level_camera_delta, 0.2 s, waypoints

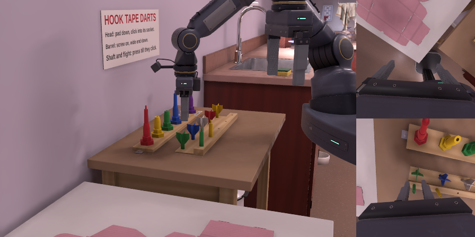R 19 314 1214, -1 100 0, 7 0 100, 30. L 208 127 814, 0 100 0, -18 0 98, 110. Camera 1266, 0 26 97, 100 0 0

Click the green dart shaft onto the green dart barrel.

R549516486500493499500 L500500500
